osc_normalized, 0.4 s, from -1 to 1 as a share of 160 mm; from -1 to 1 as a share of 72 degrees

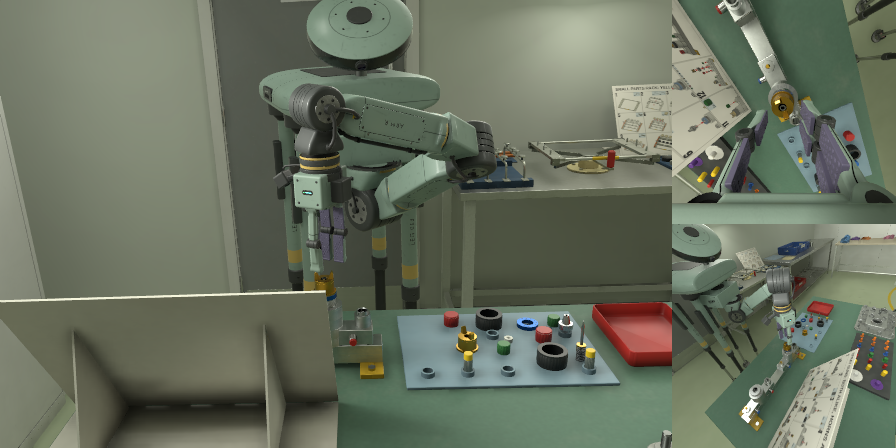R 641 -230 1054, 0 0 -100, -71 70 0, 42. Base. Camera 1548 -450 1425, -92 24 -32, 27 96 -5

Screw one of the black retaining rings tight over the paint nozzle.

[-0.022, 0.475, 0.076, -0.002, -0.001, 0.184, -0.01, 0.000, 0.000, 0.000]
